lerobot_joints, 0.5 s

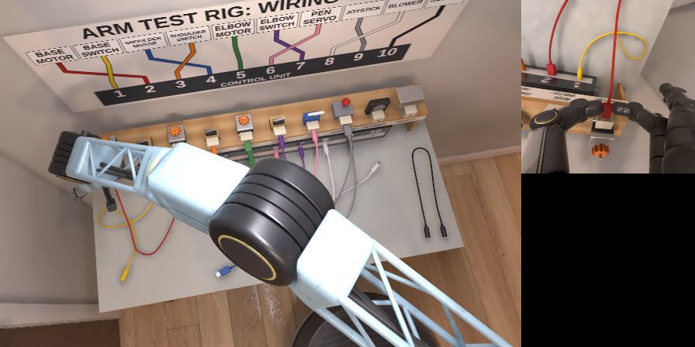R joints -36 73 14 57 -29 42 -34, 766 601 140, 22 5 -97, -5 100 3, 11, tips 0 -19 158, 30 95 176, 0 15 160, -30 95 176. Torso joints 765. Base. Camera 362 338 1157, 28 -9 -96, -27 -96 0
{"j1.pos": -36.0, "j2.pos": 73.0, "j3.pos": 13.8, "j4.pos": 56.7, "j5.pos": -28.8, "j6.pos": 42.5, "j7.pos": -34.1, "grip.pos": 7, "thumb_x.pos": 0.0, "thumb_y.pos": -19.0, "thumb_z.pos": 157.5, "index_x.pos": 30.3, "index_y.pos": 94.7, "index_z.pos": 175.9, "middle_x.pos": 0.0, "middle_y.pos": 15.3, "middle_z.pos": 159.8, "ring_x.pos": -30.3, "ring_y.pos": 94.7, "ring_z.pos": 175.8, "t1.pos": 764.7, "forward.pos": 0.0, "left.pos": 0.0, "turn_left.pos": 0.0}

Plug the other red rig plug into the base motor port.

{"j1.pos": -35.9, "j2.pos": 72.8, "j3.pos": 13.8, "j4.pos": 57.0, "j5.pos": -28.8, "j6.pos": 42.1, "j7.pos": -34.1, "grip.pos": 7, "thumb_x.pos": 0.0, "thumb_y.pos": -20.0, "thumb_z.pos": 157.5, "index_x.pos": 30.3, "index_y.pos": 94.8, "index_z.pos": 175.8, "middle_x.pos": 0.0, "middle_y.pos": 14.8, "middle_z.pos": 160.3, "ring_x.pos": -30.3, "ring_y.pos": 94.8, "ring_z.pos": 175.8, "t1.pos": 764.7, "forward.pos": 0.3, "left.pos": 0.0, "turn_left.pos": -0.1}
